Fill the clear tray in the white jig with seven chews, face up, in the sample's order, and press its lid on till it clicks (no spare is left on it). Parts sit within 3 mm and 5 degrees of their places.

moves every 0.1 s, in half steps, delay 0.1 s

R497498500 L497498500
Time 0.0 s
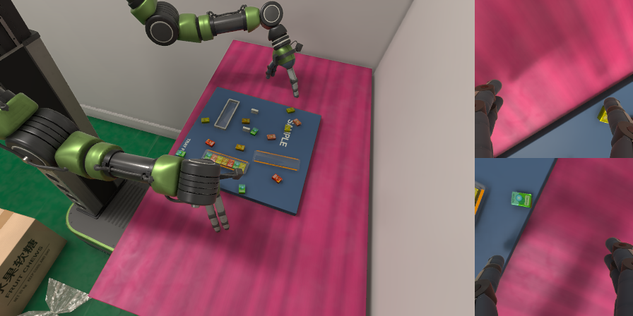C555 R494665329517599501523497403126t500425646i512574647m488574647e405614337 L549665450514599497555490417126t500575645i512426647m488426647e445618460

R497494500 L497492500
R497480500e504480498 L497480500e504480498
R497462500e504462498 L498462499e504462498
R498446499e504448498 L498446499e504448498
R496438499e504444498 L496436499e504446498
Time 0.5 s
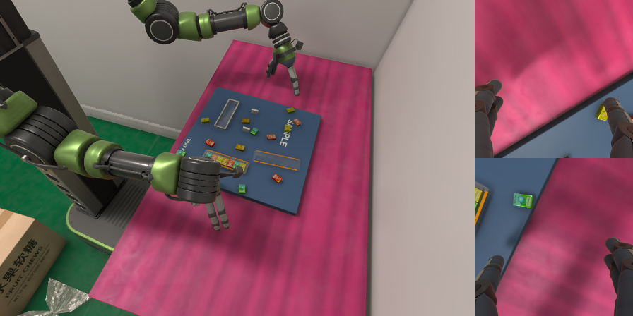C555 R494662329517599501523497403126t500425646i512574647m488574647e405612337 L549662450514599497555490417126t500575645i512426647m488426647e445616460

R496438499e504444498 L496436499e504446498
R497442500e504444498 L496442499e504446498
R497448500e504444498 L498448499e504446498
R498448499e504444498 L498448499e504446498
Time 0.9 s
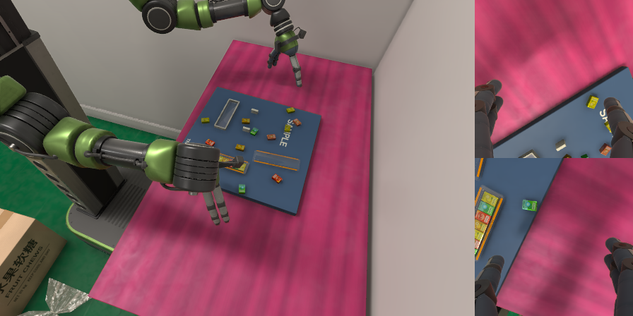C555 R494652329517599501523497403126t500425646i512574647m488574647e405603337 L549652450514599497555490417126t500575645i512426647m488426647e445607460

R498452499e504446498 L498450499e504446498
R497460500e504446498 L497458500e503448500
Re503462500 Le503462500
hold
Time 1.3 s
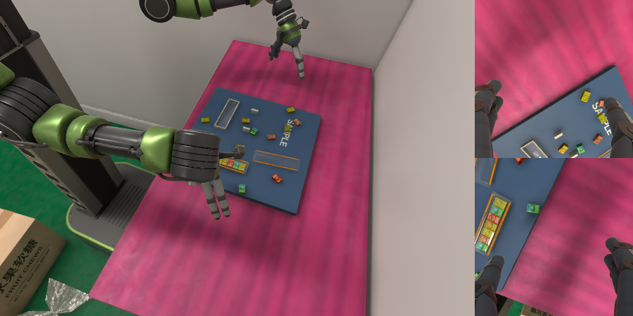C555 R494644329517599501523497403126t500425646i512574647m488574647e405594337 L549644450514599497555490417126t500575645i512426647m488426647e445598460

R496498499
hold
hold
hold
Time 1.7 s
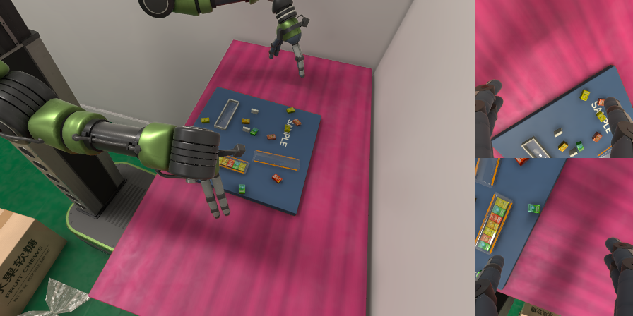C555 R494643329517599501523497403126t500425646i512574647m488574647e405592337 L549643450514599497555490417126t500575645i512426647m488426647e445595460

hold
L493496505 B500500499
L492496512500498500500 B501500496
L489498522500496500500 B502500493
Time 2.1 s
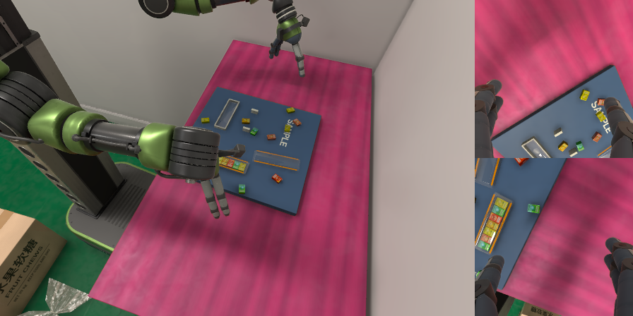C555 R493643329517599501523497403126t500425646i512574647m488574647e405592337 L549643450514599497555490417126t500575645i512426647m488426647e445595460

L488498529500496500500 B502500491
L484500539500494500500 B503499489
L482498548500494500500 B504499486
L477496557500492500500 B504499484
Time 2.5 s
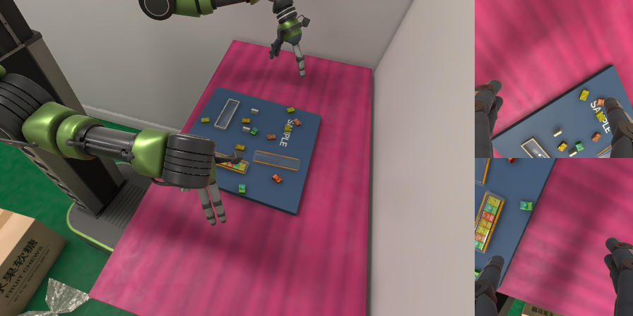C555 R492643324517599500520497402126t500425646i512574647m488574647e404592335 L549643450514599497555490417126t500575645i512426647m488426647e445596459

L476496561500492500500 B504500482
L474496570501490498500 B505500481
L471498576501490498500 B505499479
L472498581500488500500 B505499478
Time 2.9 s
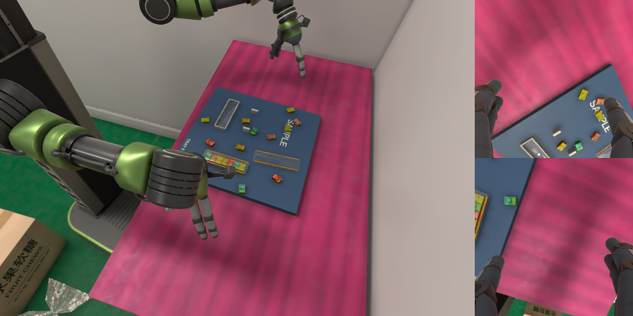C555 R489643315517599499514497401126t500425646i512574647m488574647e402592332 L550643449514599497555489417126t500575645i512426647m488426647e446598456

L468498583500488500500 B506499477
L468498586502488501500 B506499477
L468498586502488501500 B506499476
L468498586502488501500 B506499476
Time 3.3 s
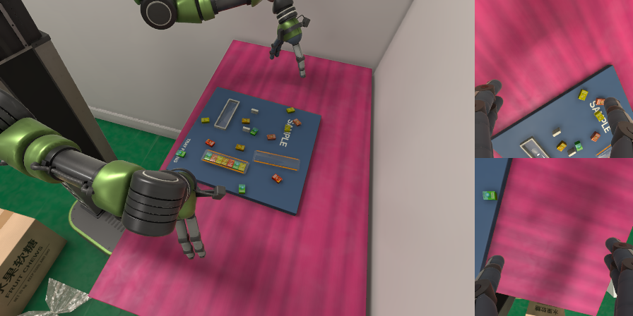C555 R484643305517599498507497400126t500425646i512574647m488574647e398592327 L550643450514599497555489417126t500575645i512426647m488426647e446600453

R497498500 L468498586500488500500 B506499477
L470496583500490500500 B505499478
L470498580500490500500 B505500479
L471498576500490500500 B505500480
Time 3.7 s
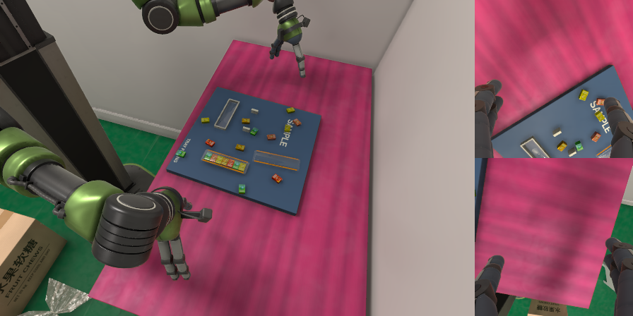C555 R478643295517599497501497400126t500425646i512574647m488574647e394592323 L550643450514599497555489417126t500575645i512426647m488426647e448602450

L474498570500490500500 B505499482
L478498563501492498500 B504499483
L480496554501492498500 B503499485
L479498545 B503500487
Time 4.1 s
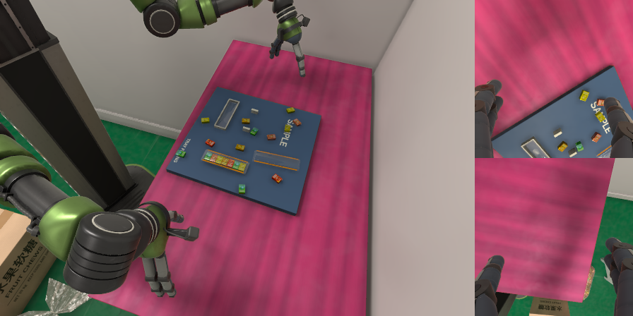C555 R473643288517599496495497400126t500425646i512574647m488574647e391592320 L550643450515599497555489417126t500575645i512426647m488426647e448603447

L483498538502494501500 B503500490
L487498531 B502500493
L493498520500496500500 B501500496
hold
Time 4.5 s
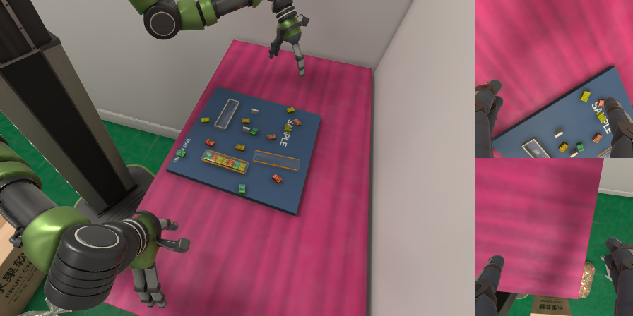C555 R471643284516599496493497400126t500425646i512574647m488574647e389592318 L549643451514599497556490417126t500575645i512426647m488426647e449603445

hold
L496496502
hold
hold
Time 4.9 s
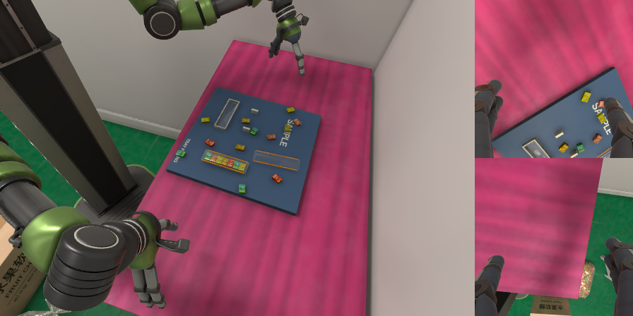C555 R471643284516599496492497400126t500425646i512574647m488574647e389592318 L549643452514599497556489418126t500575645i512426647m488426647e449604445

hold
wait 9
L497500497500500497500t500497500i500504500m500504500
L498504493501502493500t500488500i500512500m500512500
L498508487503502487500t500488500i500512500m500512500
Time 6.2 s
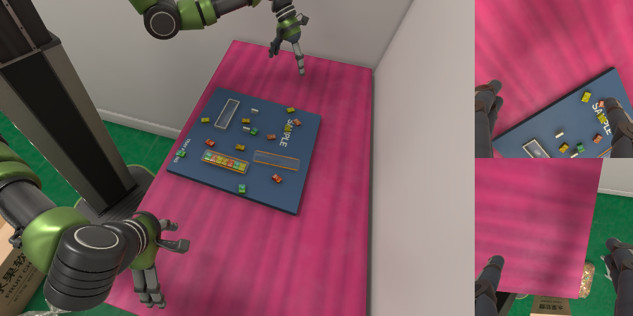C555 R471643284516599496492497400126t500425646i512574647m488574647e389592318 L549643452515599497556489418126t500574646i512427647m488427647e448604445

L499512483504504483500t500489500i500511500m500511500
L496514480506504478500t500489500i500511500m500511500
L497514479507504474500t500489500i500511500m500511500
L497516479508504472500t500489500i500511500m500511500
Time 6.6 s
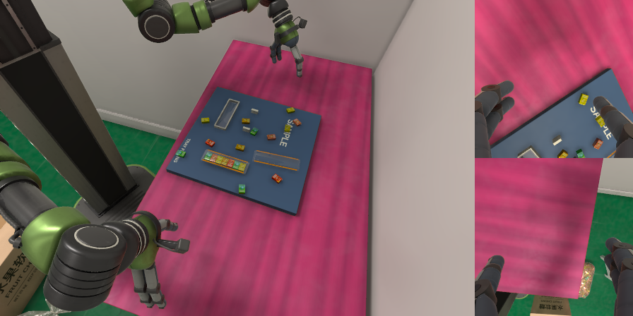C555 R471643284516599496492497400126t500425646i512574647m488574647e389592318 L550645449524597499553486417099t500559646i512443647m488443647e444606443

L500516479506504471500t500489499i500511498m500511498
L500516479505506476500t500489494i500511493m500511493
L500518479504506477500t500488489i500512488m500512488
L500518479504506483500t500488485i500512486m500512486
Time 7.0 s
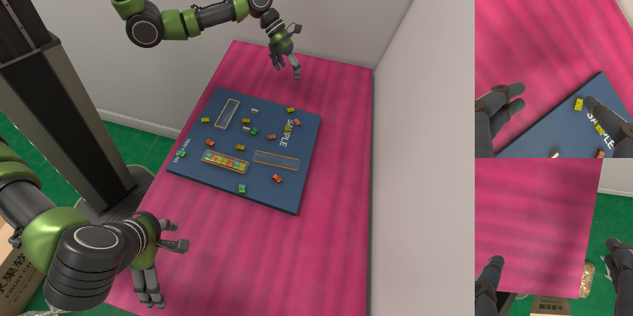C555 R471643284516599496492497400126t500425646i512574647m488574647e389592318 L550648446539592502548482414069t500545644i512458644m488458644e436608441

L500516479502504489500t500489489i500511490m500511490
L500516479501504493500t500489494i500510495m500510495
L501516480500506497500t500490498i500509499m500509499
L501516480t500491500i500507500m500507500
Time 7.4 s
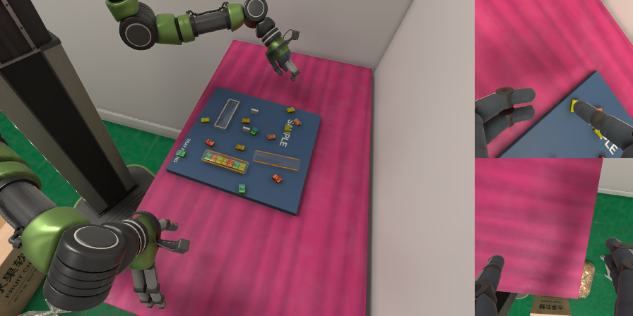C555 R471643284516599496492497400126t500425646i512574647m488574647e389592318 L551651442546589503544480413040t500530630i512472631m488472631e432609439

L501514480500506500500t500494498i500504499m500504499
L501516480500506500500t500497500i500503500m500503500
L501516480501506498500t500496498i500503499m500503499
L501516480501506498500t500489495i500508497m500508497
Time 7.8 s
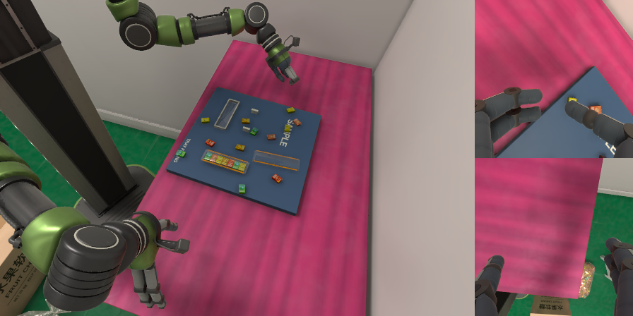C555 R471643284516599496492497400126t500425646i512574647m488574647e389592318 L552654439546589501541479411025t500521629i512479630m488479630e433609439

L501514480t500499500i500501500m500501500
L503512479500506500500t500495498i500505499m500505499
L503508479500506500500t500504503i500499502m500499502
L501506480500506500500
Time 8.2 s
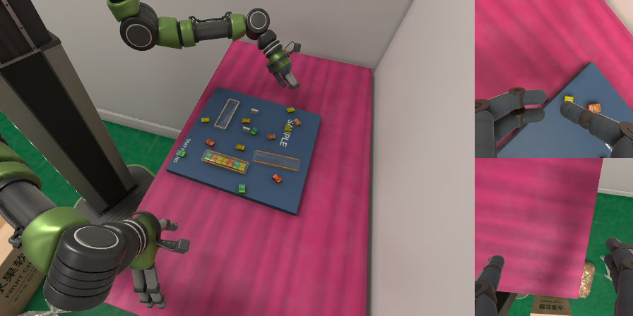C555 R471643284516599496492497400126t500425646i512574647m488574647e389592318 L553657435547588500538480410015t500515627i512483629m488483629e434609438

L501504480501506498500
L501504480
L501504480500506500500
L501502480500506500500
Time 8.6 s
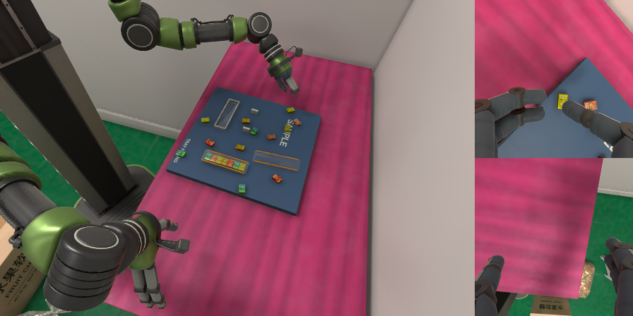C555 R471643284516599496492497400126t500425646i512574647m488574647e389592318 L554659431547588499535480408018t500518629i512483630m488483630e435608438

L503502479500506500500
L503504479501506511500
L506506478502504528500
L507512480505504549500
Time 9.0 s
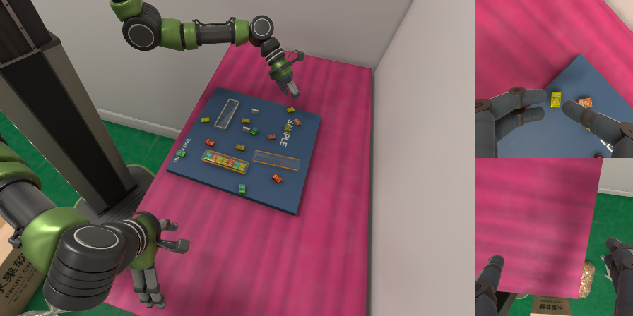C555 R471643284516599496492497400126t500425646i512574647m488574647e389592318 L554660428546589498532481407018t500518629i512483631m488483631e437608437

L510520482506504563500
L509528487506504563500
L505532491504502554500
L500522497502502534500
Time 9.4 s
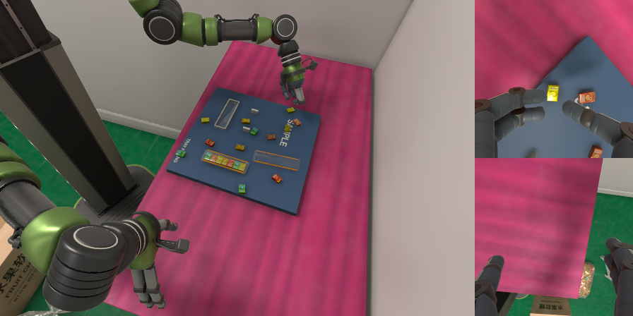C555 R471643284516599496492497400126t500425646i512574647m488574647e389592318 L556664424515599499534494406018t500518629i512483631m488483631e455601437

L496508499
hold
hold
hold
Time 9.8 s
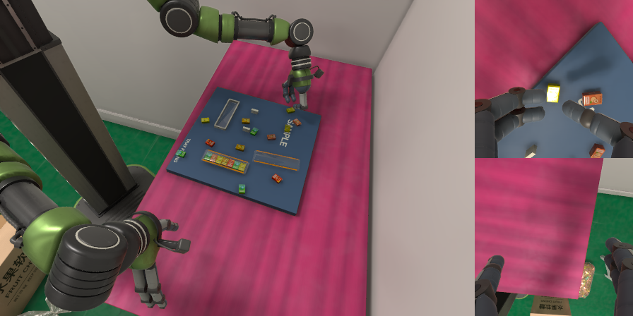C555 R471643284516599496492497400126t500425646i512574647m488574647e389592318 L556667424500600500534500406018t500518629i512483631m488483631e464596437

hold
hold
hold
hold
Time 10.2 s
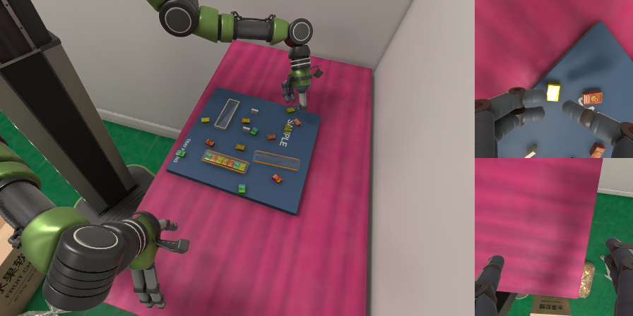C555 R471643284516599496492497400126t500425646i512574647m488574647e389592318 L555667424500600500533500406018t500518629i512483631m488483631e464596437

hold
hold
L496514502
L499528504
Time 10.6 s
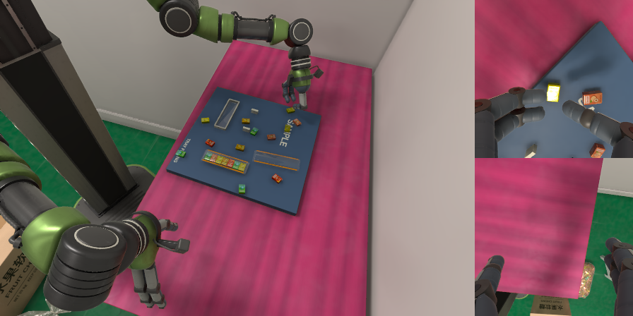C555 R471643284516599496492497400126t500425646i512574647m488574647e389592318 L555667424500600500533500406018t500518629i512483631m488483631e464596437

L499534504
L500526503
L497516500
L497508500
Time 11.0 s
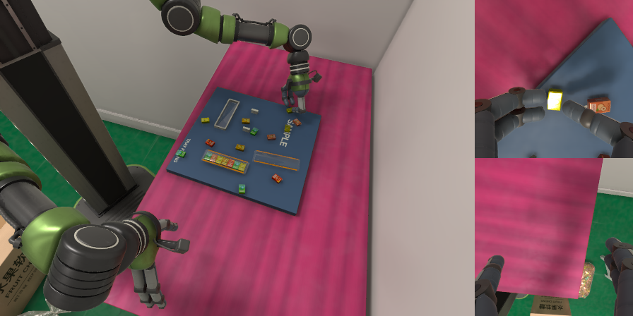C555 R471643284516599496492497400126t500425646i512574647m488574647e389592318 L556672425500600500533500406018t500518629i512483631m488483631e466595438

L496502499
hold
hold
Lt500496500i500505500m500505500
hold
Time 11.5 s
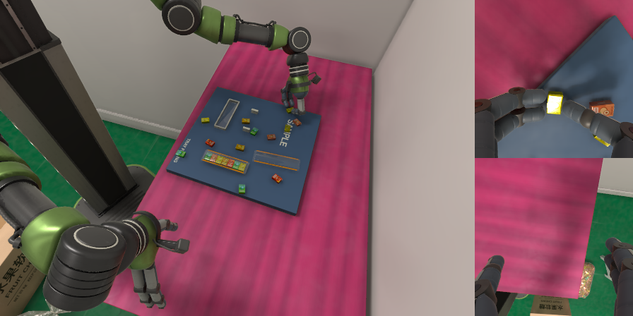C555 R471643284516599496492497400126t500425646i512574647m488574647e389592318 L556673425500600500533500406018t500518629i512483631m488483631e466595438

Lt500496500i500505500m500505500
Lt500496500i500505500m500505500
Lt500501500i500499500m500505500
Li500499500m500503500
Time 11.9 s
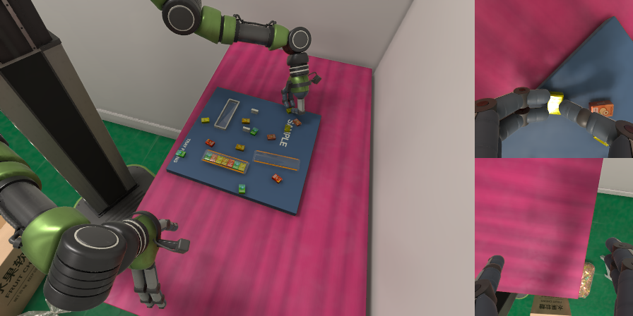C555 R471643284516599496492497400126t500425646i512574647m488574647e389592318 L556673425500600500534500406008t500514629i512488631m488488631e466595438

Lt500498499i500502499m500502498
Lt500495498i500504498m500502497
Lt500494497i500505497m500503497
Li500505498m500505498
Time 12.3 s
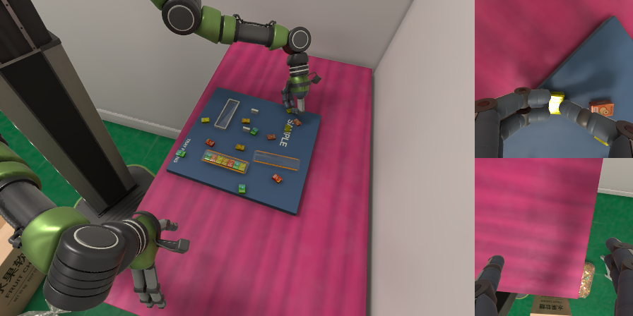C555 R471643284516599496492497400126t500425646i512574647m488574647e389592318 L556673425500600500534500406008t500514629i512488631m488489631e466595438

Lt500495498m500505498
hold
hold
L497492500
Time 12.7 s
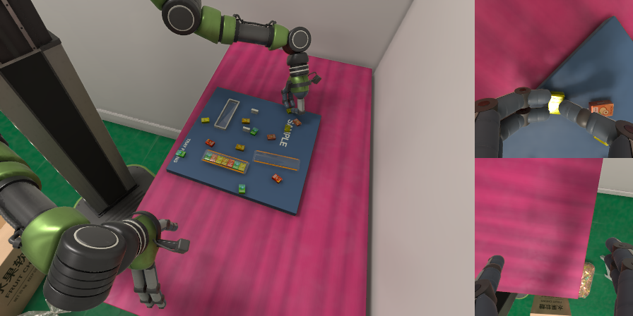C555 R471643284516599496492497400126t500425646i512574647m488574647e389592318 L556673425500600500534500406008t500514629i512488631m488489631e466595438

L494482500500502497500
L476460503500508484500
L455440506498514469500
L417438510501526453500
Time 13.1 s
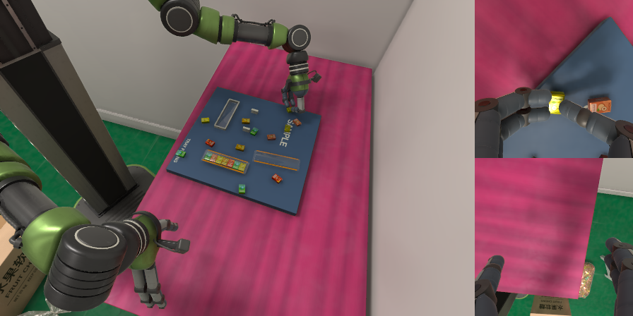C555 R471643284516599496492497400126t500425646i512574647m488574647e389592318 L555671425502600500532499405008t500514629i512489631m488489631e463597438

L378446516504540437500
L347464518512552444500
L333480519516558466500
L337496517519560503500
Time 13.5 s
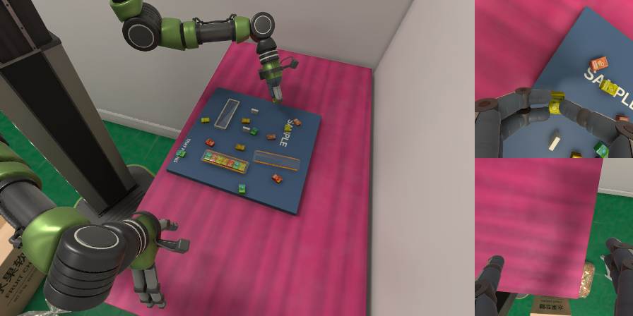C555 R471643284516599496492497400126t500425646i512574647m488574647e389592318 L538662427533594498511495401008t500514629i512489631m488489631e431609437

L344514518520560538500
L371526518517552560500
L408536515513538561500
L444532510506524548500
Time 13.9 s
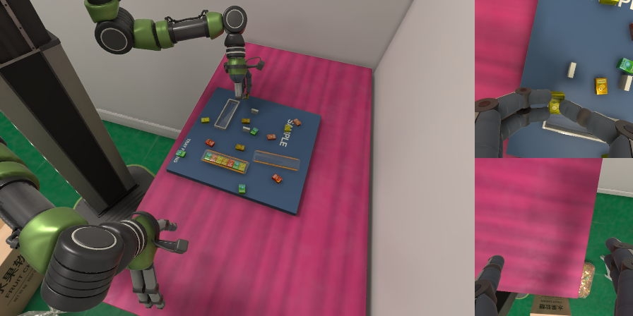C555 R470643284517599496492497400126t500425646i512574647m488574647e389592318 L511663429521598498476503403008t500514629i512489631m488489631e418611436

L471520506
L487506502501504511500
Lt500494497i500504498m500503499
L496498499
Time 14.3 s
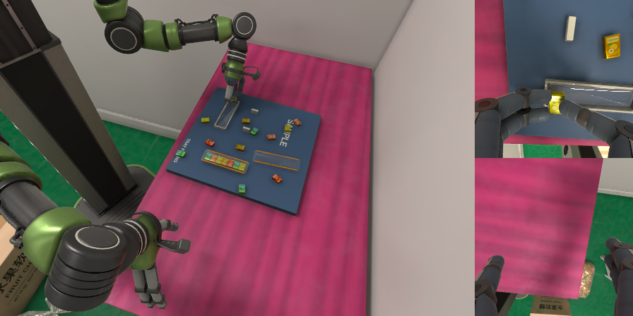C555 R471643284516599496492497400126t500425646i512574647m488574647e389592318 L504667431501600500466500406008t500514629i512489631m488489631e423611437

hold
hold
L501510498
L503520497
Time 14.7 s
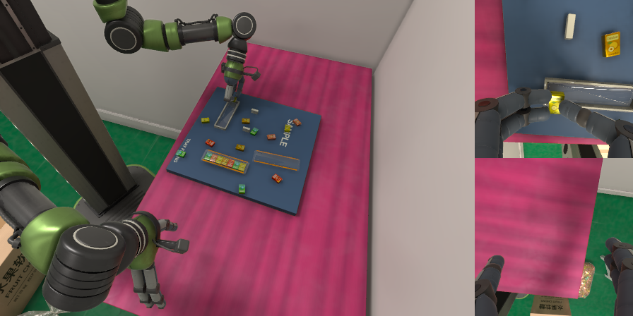C555 R471643284516599496492497400126t500425646i512574647m488574647e389592318 L503667431500600500466500406008t500514629i512489631m488489631e424611437

L501522498
L500518500
L499512502
L499506504
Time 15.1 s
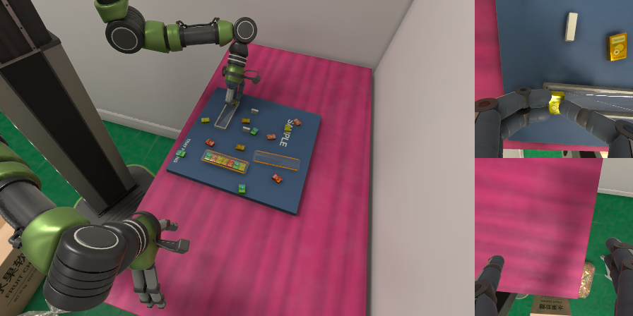C555 R471643284516599496492497400126t500425646i512574647m488574647e389592318 L504671430500600500466500406008t500514629i512489631m488489631e424610437

hold
Lt500495497i500503498m500503499
Lt500498499i500501499m500501499
Lt500501500i500499500m500499500
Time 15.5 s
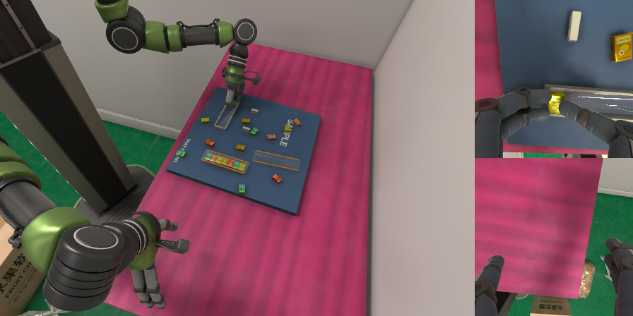C555 R471643284516599496492497400126t500425646i512574647m488574647e389592318 L504672431500600500466500406008t500514629i512489631m488489631e424610437

Lt500503500i500498500m500498500
Lt500504500i500497500m500497500
Lt500502500i500496500m500496500
hold
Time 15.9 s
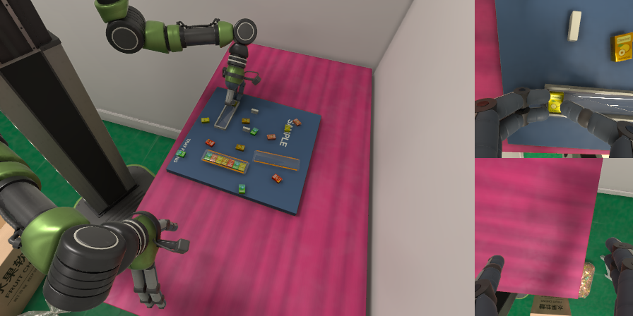C555 R471643284516599496492497400126t500425646i512574647m488574647e389592318 L504672431500600500466500406012t500516629i512487631m488487631e424610437

hold
hold
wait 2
L497490500
L495480496t500502500i500498499m500498499
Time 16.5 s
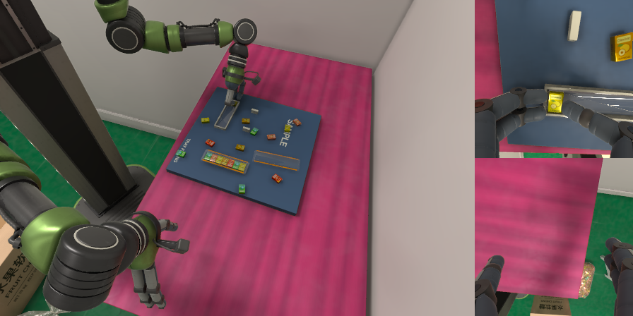C555 R471643284516599496492497400126t500425646i512574647m488574647e389592318 L504672431500600500466500406016t500517629i512484631m488484631e424610437

L485460484499500492500
L472446465497500479500i500498500
L447446436492498467500
L427456410487498460500
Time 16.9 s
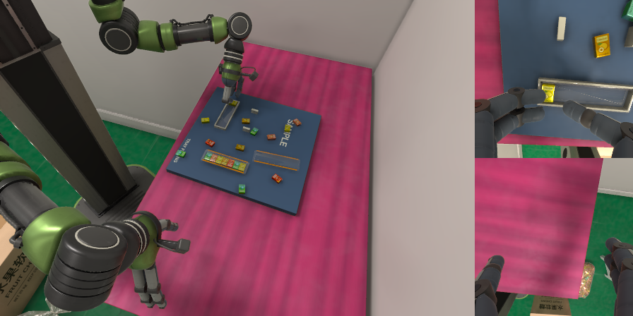C555 R471643284516599496492497400126t500425646i512574647m488574647e389592318 L502665427507600499466502406019t500519629i512482630m488482630e420611436

L411472391483498462500
L408484383481498470500
L409494382481498486500
L411500380482500503500
